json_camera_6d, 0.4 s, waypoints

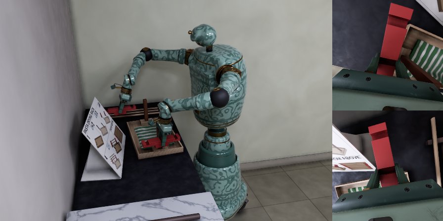R -296 0 2097, -32 92 22, -22 -30 93, 39. L -24 167 1764, -13 89 44, -35 -46 82, 39. Base. Camera 1002, -3 -91 -41
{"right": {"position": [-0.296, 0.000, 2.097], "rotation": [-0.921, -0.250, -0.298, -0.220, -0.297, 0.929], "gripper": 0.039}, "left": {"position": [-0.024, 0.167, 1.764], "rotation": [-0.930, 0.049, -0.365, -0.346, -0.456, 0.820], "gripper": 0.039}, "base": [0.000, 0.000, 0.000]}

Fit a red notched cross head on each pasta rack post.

{"right": {"position": [-0.167, -0.073, 2.081], "rotation": [-0.917, -0.241, -0.317, -0.215, -0.371, 0.903], "gripper": 0.000}, "left": {"position": [-0.024, 0.098, 1.740], "rotation": [-0.954, 0.021, -0.299, -0.281, -0.408, 0.869], "gripper": 0.029}, "base": [0.000, 0.000, 0.000]}
